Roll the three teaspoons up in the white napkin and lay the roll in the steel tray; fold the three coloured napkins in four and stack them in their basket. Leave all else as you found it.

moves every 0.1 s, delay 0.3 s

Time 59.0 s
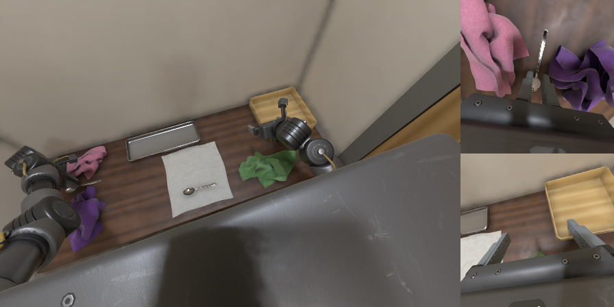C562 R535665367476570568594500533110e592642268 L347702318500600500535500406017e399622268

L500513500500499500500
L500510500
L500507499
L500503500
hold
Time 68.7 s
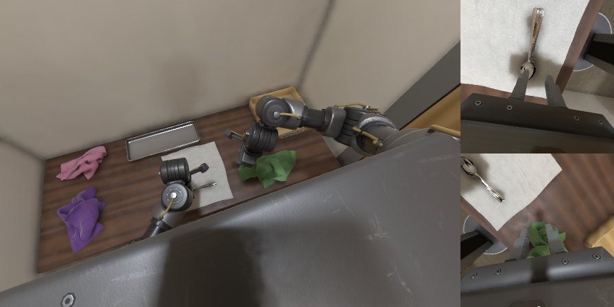C562 R511678335479596517514486598032e585614330 L462697307500600500531500405032e438645236

R490513480496485492500e468493511 L492500491
R489514480495484492500e466495509 L493500491
R488515479496484492500e464496507 L493500490500499500500
R487516478496486492500e461495505 L492501490
R486519476497488493500e460494503 L491502489
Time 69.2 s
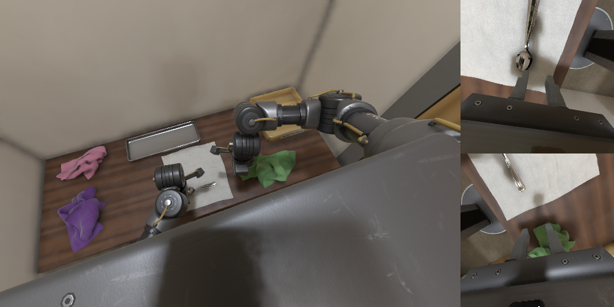C562 R506685325491599505484493599032e570610337 L459697303500600500531500405032e435646232

R485525475498493496500e463495500 L491507488
R485531475e470503494 L491513487500499500500
R487528480e480510490 L493513489
R491522485 L496510491
R495511493 L498505496
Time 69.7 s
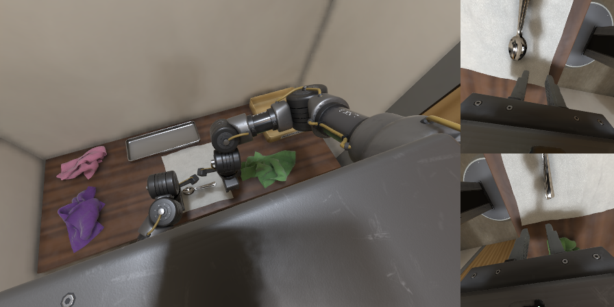C562 R499697313500600500468500595032e551608338 L454700297500600500532500405032e434647226

hold
R500500499
hold
R500500500
R500502500 L500501500
R500504501 L500504500
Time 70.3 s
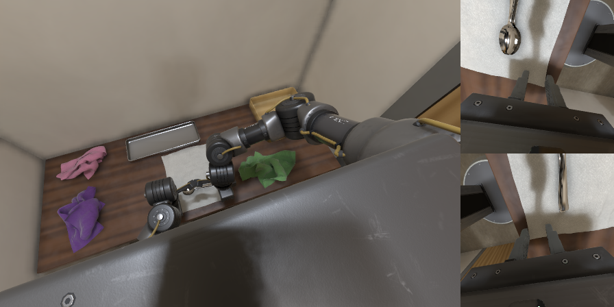C562 R497702309500600500468500595032e548612335 L453702295500600500533500405032e434647222

R501508501500499500500 L499508500
R501512501 L499512500
R501513501 L499512500
R500510500 L500511500
R500506500 L499507499
